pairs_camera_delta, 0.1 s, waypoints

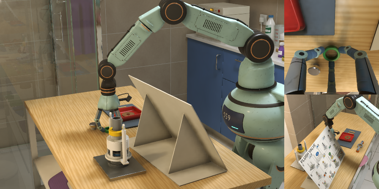R -134 139 1806, 3 95 30, -11 31 -95, 43, tips 0 -29 146, 25 14 146, -26 15 146. Base. Camera 695, -2 -95 -30

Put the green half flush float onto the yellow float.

position x=+0 y=-7 z=-2 grip=-15 thumb thumb_x=+0 thumb_y=+11 thumb_z=-4 index index_x=-14 index_y=-8 index_z=-5 middle middle_x=+14 middle_y=-8 middle_z=-5 | base forward=+0 left=-1 turn_left=+0.0
